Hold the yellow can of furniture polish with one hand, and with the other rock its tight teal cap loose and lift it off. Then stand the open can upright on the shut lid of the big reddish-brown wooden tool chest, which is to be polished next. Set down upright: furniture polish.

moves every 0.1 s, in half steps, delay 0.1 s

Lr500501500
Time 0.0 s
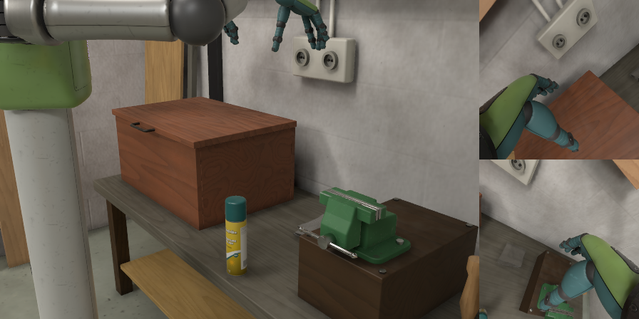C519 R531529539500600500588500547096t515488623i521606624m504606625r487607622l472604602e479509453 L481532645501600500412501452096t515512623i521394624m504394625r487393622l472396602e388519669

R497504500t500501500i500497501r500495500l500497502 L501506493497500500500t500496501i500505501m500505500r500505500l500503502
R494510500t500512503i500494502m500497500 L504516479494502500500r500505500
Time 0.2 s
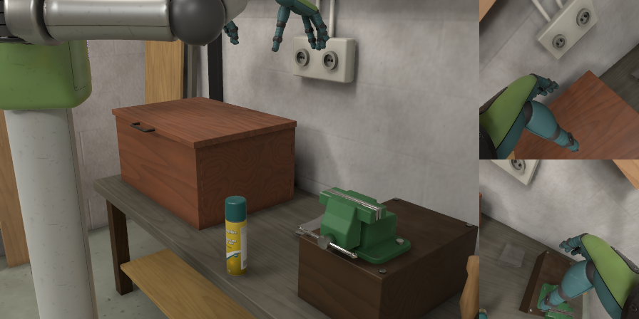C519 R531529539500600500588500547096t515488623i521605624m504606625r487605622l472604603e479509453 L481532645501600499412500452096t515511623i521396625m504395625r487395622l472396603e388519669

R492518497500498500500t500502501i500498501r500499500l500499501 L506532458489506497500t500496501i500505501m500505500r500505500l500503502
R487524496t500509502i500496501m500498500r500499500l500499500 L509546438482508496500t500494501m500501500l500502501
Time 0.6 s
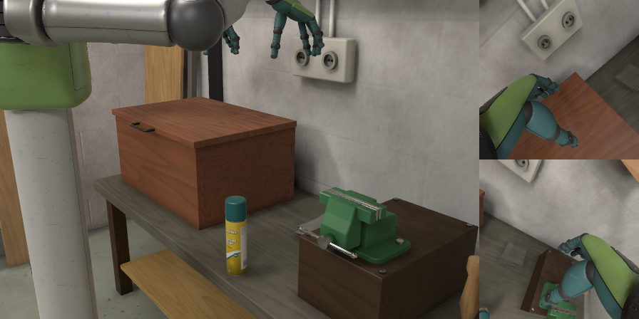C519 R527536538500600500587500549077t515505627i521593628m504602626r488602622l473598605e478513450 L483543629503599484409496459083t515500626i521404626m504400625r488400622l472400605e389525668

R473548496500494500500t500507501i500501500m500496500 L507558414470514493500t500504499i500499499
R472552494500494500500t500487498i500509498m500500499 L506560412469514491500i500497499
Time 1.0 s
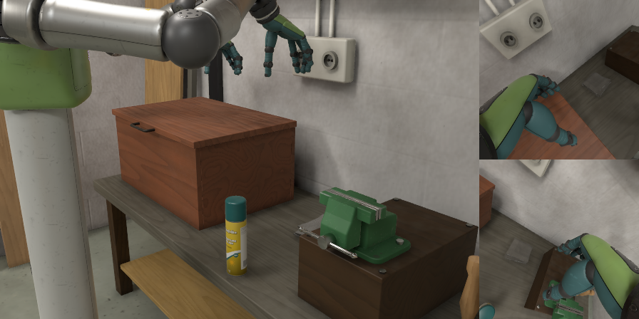C519 R521547537500600500585500553091t515495625i521599626m504601625r488602622l473598606e476520445 L484556609507592461405494470090t515506624i521401625m504401625r488400622l472400605e388537664

R469552494500492500500 L500556412469508486500
R470552496500492500500e487524479 L500558412470506484500
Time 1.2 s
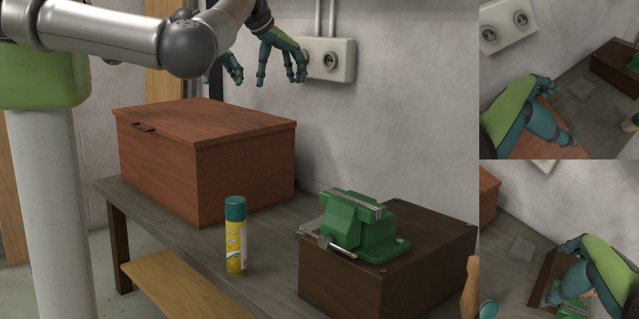C519 R517553536500600500583500556092t515493624i521597627m504601625r488602622l473598606e474523443 L484562598510586450404496473090t515506624i521401625m504401625r488400622l472400605e386544661

R470554493499492501500e487522479 L499562411469502483500
R470554493499492501500e486526480 L496560411470498482500
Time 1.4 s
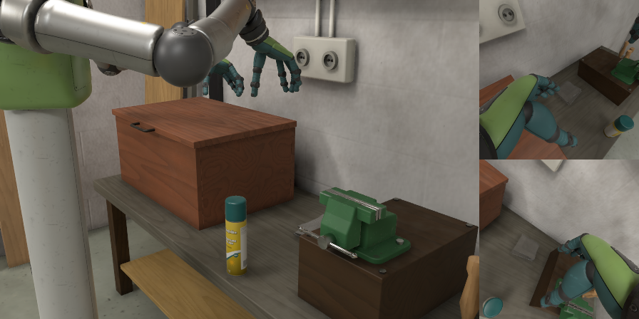C519 R514559535500600500581500558092t515492624i521597627m504601625r488602622l473598606e473526440 L484569588516579440404499474090t515506624i521401625m504401625r488400622l472400605e383554656

R469554494500492500500e484528482 L494562412472494483500
R469554494501492501500 L494564409472490483500
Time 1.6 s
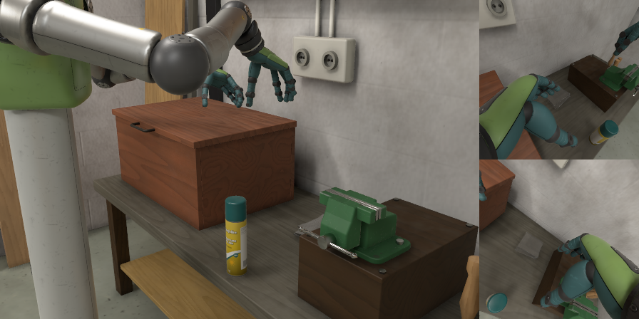C519 R511564535500600500580500560092t515492624i521597627m504601625r488602622l473598606e471529438 L484574580520573434404502472090t515506624i521401625m504401625r488400622l472400605e379564648

R470552493501492501500 L494566415473488484500
R469554494500492500500 L493570414472486486500
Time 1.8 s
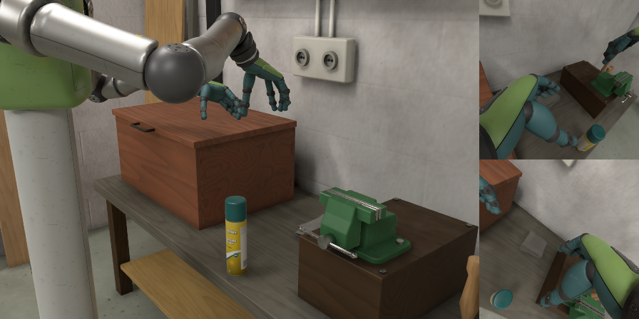C519 R507571534500600500577500563092t515492624i521597627m504601625r488602622l473598606e469532436 L484583568529562427406505466090t515506624i521401625m504401625r488400622l472400605e374574636

R469554494500492500500 L492574418473484487500
R469554494500492500500 L489578421473482490500
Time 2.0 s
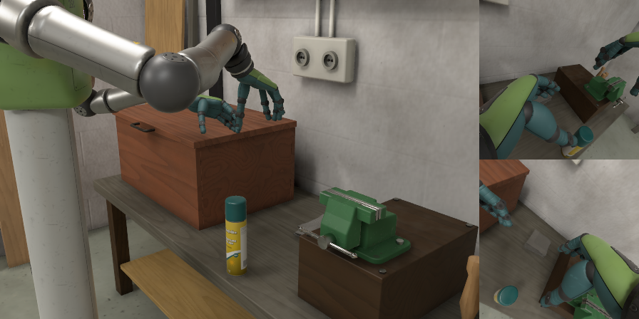C519 R504577534500600500575500566092t515492624i521597627m504601625r488602622l473598606e467536435 L483591559537552423408505460090t515506624i521401625m504401625r488400622l472400605e367582623

R470554493500492500500 L489584426475482491500
R472552494500492500500 L489590435476482493500
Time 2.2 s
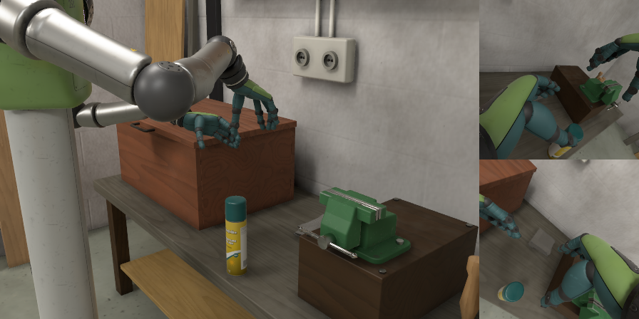C519 R501581533500600500574500567092t515492624i521597627m504601625r488602622l473598606e465539433 L482597553542546421411504455090t515506624i521401625m504401625r488400622l472400605e360587609

R472554494500492500500 L490598445477484494500
R469554494500492500500e484520487 L490600459482488496500
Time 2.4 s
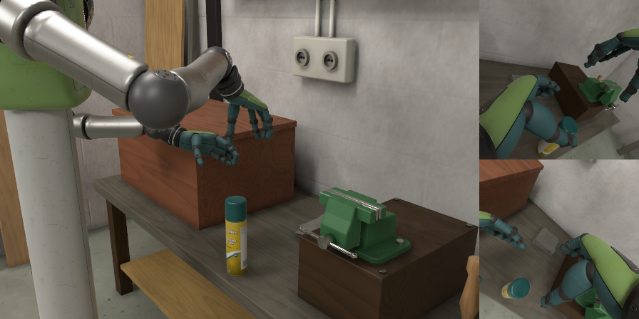C519 R498587532500600500572500570092t515492624i521597627m504601625r488602622l473598606e463542432 L481608546547537420414502450090t515506624i521401625m504401625r488400622l472400605e356588598

R470552496500494500500e484518490 L493604476489492497500
R476548496500496500500 L494608492
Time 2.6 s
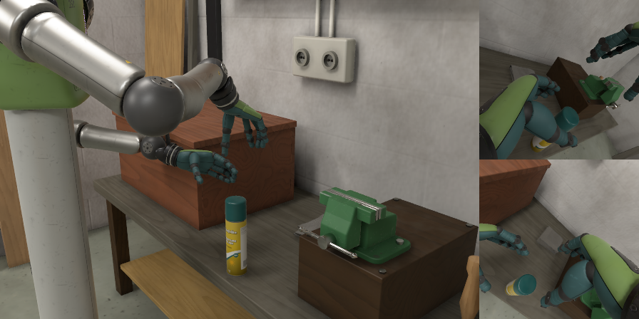C519 R495593532500600500570500572092t515492624i521597627m504601625r488602622l473598606e461544430 L480619543550533420415500447090t515506624i521401625m504401625r488400622l472400605e356589594

R480544497500496500500 L497604508
R484536496500496500500 L497598523
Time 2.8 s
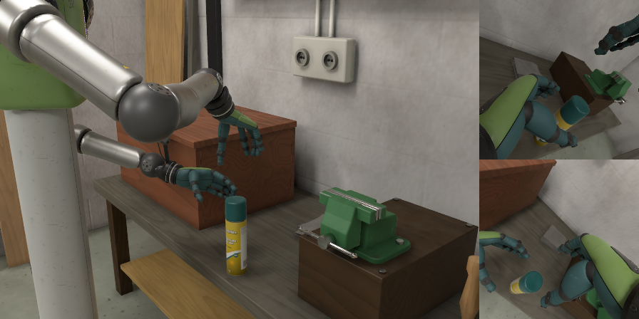C519 R492599532500600500568500573092t515492624i521597627m504601625r488602622l473598606e460546430 L480634544550532420415500447090t515506624i521401625m504401625r488400622l472400605e359590596

R489526497 L499576524
R496518499 L500550520
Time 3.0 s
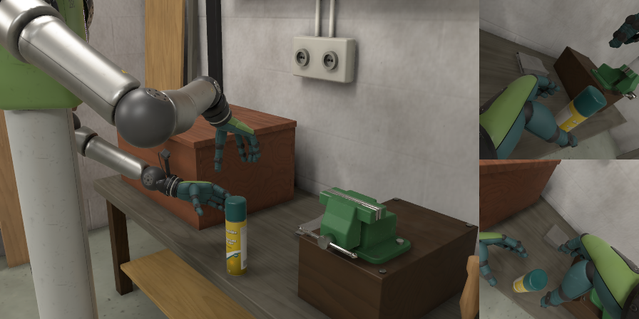C519 R491602531500600500568500573092t515492624i521597627m504601625r488602622l473598606e458547429 L480641547550532420415500447090t515506624i521401625m504401625r488400622l472400605e363590599

R497510500500498500500 L499528513
R500504500 L500512506
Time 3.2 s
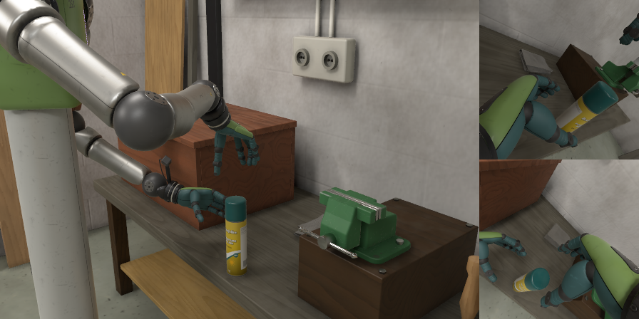C519 R491602531500600500567500574092t515492624i521597627m504601625r488602622l473598606e458548429 L480644548550533420415500447090t515506624i521401625m504401625r488400622l472400605e365590600

R500500500
hold
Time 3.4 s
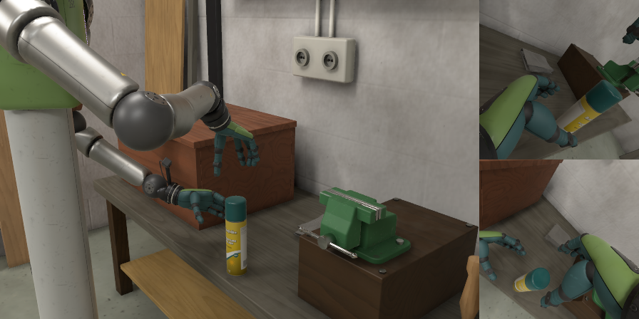C519 R491603531500600500567500574092t515492624i521597627m504601625r488602622l473598606e458548429 L480644548550533420415500447090t515506624i521401625m504401625r488400622l472400605e365590600

Rt500501500i500506498l499500500 Lt500499500i500501500l500498499
R501506499t500506500i500502498m500495500r500495500l500494503 L507504493t500494500i500506500m500505500r500505500l500501501
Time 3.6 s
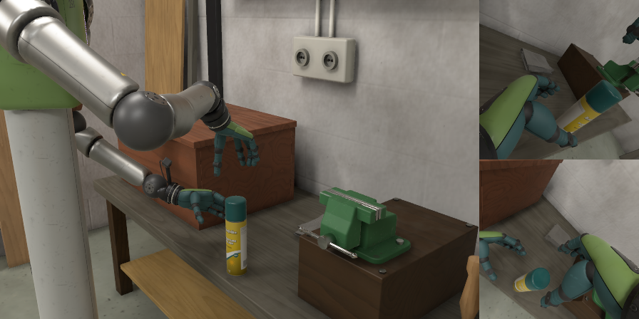C519 R491603531500600500567500574091t515493624i521598627m504601625r488602622l472596606e458548429 L480644548550533420415500447089t515505624i521402625m504401625r488400622l472399604e365590600

R503518497i500502499 L518512482
R503536494t500505500m500495500r500495500l500495502 L534520463500498500500t500495500i500506500m500505500r500505500l501503502
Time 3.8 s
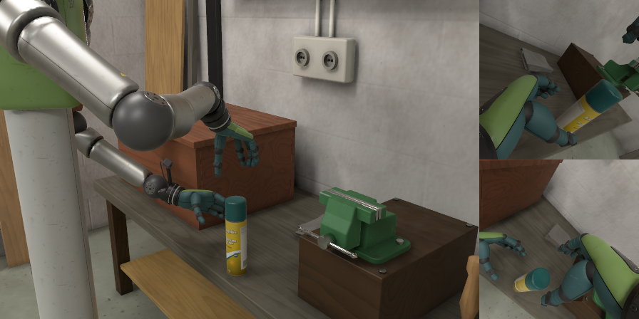C519 R491604531500600500567500574084t515497624i521596627m504597625r488598622l473593608e458549429 L482645546550533420415500447081t515501624i521406625m504405625r488404622l472401605e367591598

R503554494t500505500m500495500r500495500l500497501 L547528442t500495500i500506500m500505500r500505500l500505502
R503568494500502500500t500506500m500495500r500495500l500494501 L552526431t500495500i500506500m500505500r500505500l500504502
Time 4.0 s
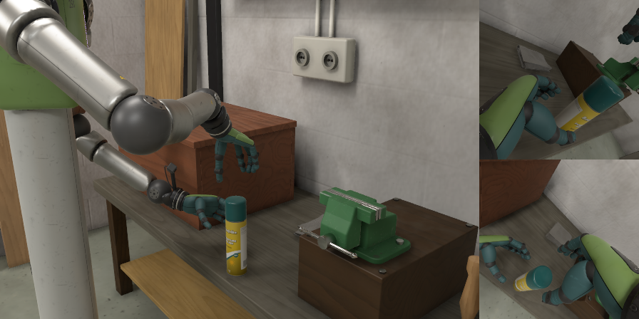C519 R491612530500600500568500574079t515501624i520595627m504594625r488594622l473590609e456551429 L488649537551532420416500446073t515498624i521411625m504408625r488408622l472405607e373593592

R503578497t500506500i501507498m500495500r500495500e486528511 L551518429t500495500i500506500m500505500r500505500l500501501
R501574499t500505500i501509498m500495500r500495500l500495500e489524511 L540510443t500495500i500506500m500505500r500505500l500504502
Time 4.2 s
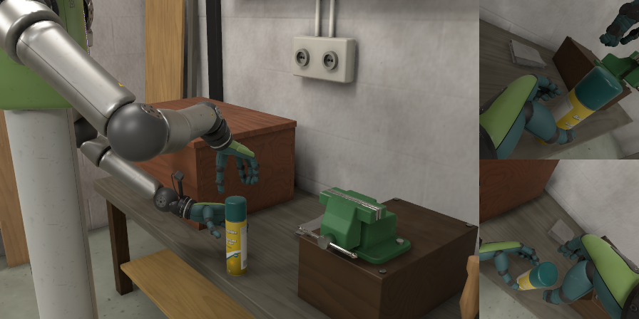C519 R492619530500600500568500573075t515504624i521596627m504591625r488592622l473586609e454554431 L493650532551532420416500446068t515495624i521414625m504411625r488410622l472405607e380594584

R500562500t500505500m500495500r500495500l500496500 L527504459t500495500i500506500m500505500r500505500
R500546500t500505500m500495500r500495500l500496500 L514500477t500495500i500505500m500505500r500505500l500505501
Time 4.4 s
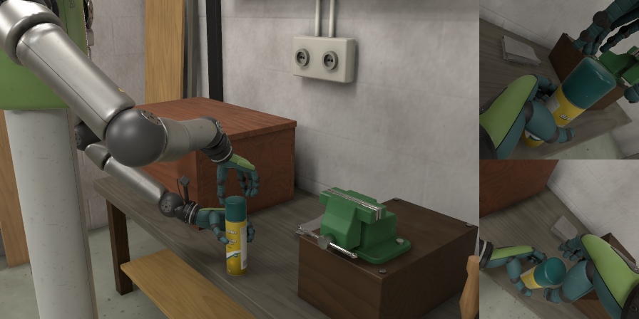C519 R492626530500600500568500573074t515507624i521602625m504588625r488589622l473583609e453557432 L496651527551532420416500446062t515492624i521418625m504414625r488413622l472408608e384594580

R500532500t500505500m500495500r500495500l500496500 Lt500496500i500505500m500505500r500505500l500505501
R500518500t500505500m500495500r500495500l500496500 Lt500496500i500505500m500505500r500505500l500506500
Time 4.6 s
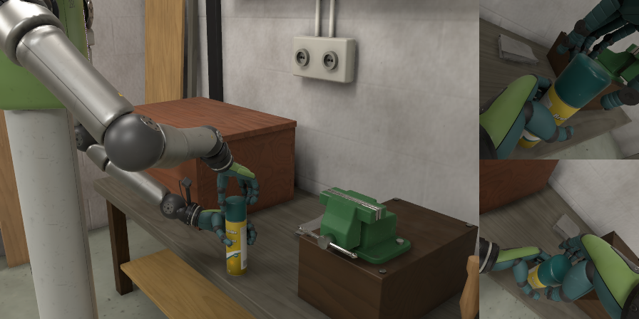C519 R492630530500600500568500573068t515511624i521604625m504584625r488585622l473580609e452558433 L496650526551533420416500446054t515489624i521422625m504418625r488417622l472413609e384594579

Rt500504500m500495500r500495500l500496500 Lt500496500i500505500m500505500r500505500l500506500
Rt500504500m500495500r500495500l500496500 L500502500t500496500i500505500m500505500r500505500l500505500
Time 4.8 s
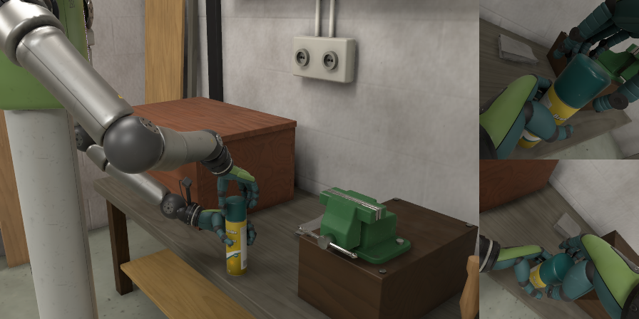C519 R492630530500600500568500573066t515513624i521604625m504582625r488582622l473578609e452559433 L496650526551533420416500446050t515487624i521424625m504420625r488420622l472417609e384594579

Rt500504500m500501500r500495500l500496500 Lt500496500i500505500m500505500r500505500l500505500
R500500500t500507500i499494502m500498500r500506500l500508500 Lt500496500i500504500m500505500r500505500l500505500
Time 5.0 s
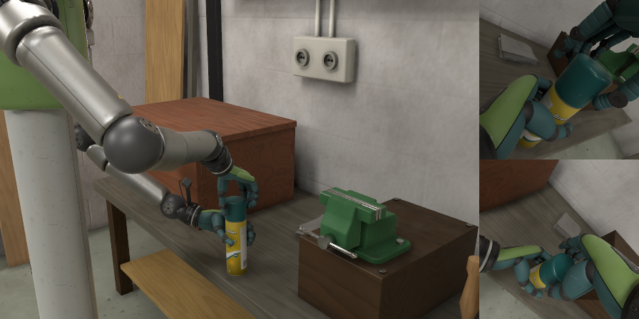C519 R492630530500600500568500573064t515514624i521604625m504582626r488579622l473575609e452559433 L496651526551533420416500446045t515485624i521427625m504423625r488423622l472420609e384594579

Rt502523496i499485504m500492499l500513500 Lt500496500i500504500m500505500r500502500l500505500
Rt503537489i499476503m500487497 Lt499500500i500504500m500505500r500499500l500505500
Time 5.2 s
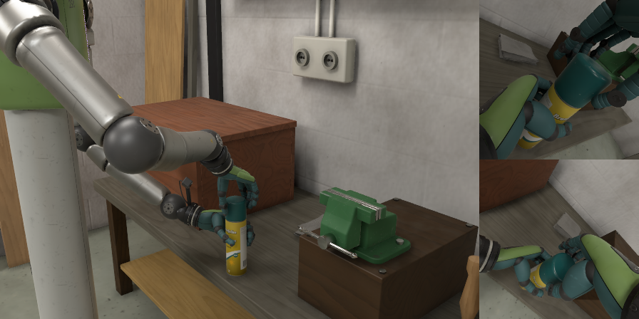C519 R491630530500600500568500573054t516519624i521593628m504584626r488585622l472587610e452559433 L497651526551533420416500446039t515483624i521430625m504427625r488424622l472422609e385594579

Rt503538487i499479502m500484496 Lt500501500i500504500m500505500l501500500
Rt502537487i500484499m501478495r500499500l500499500 L500500500499500501500i500499500m500505500
